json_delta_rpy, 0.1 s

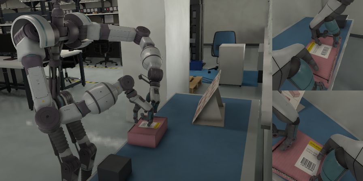R 572 -3 100, -14 -1 -99, 99 8 -14, 36, tips 22 18 153, 22 93 154, 9 54 93. L 540 142 97, -34 -16 -93, -71 69 14, 22, tips 21 -28 153, 22 -88 155, 9 -54 93. Base. Camera 1155 -1194 714, -44 85 -30, 90 44 -6

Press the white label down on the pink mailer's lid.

{"right": {"position": {"x": 8.4, "y": 0.6, "z": 0.3}, "grip": 0.36}, "left": {"grip": 0.31}}
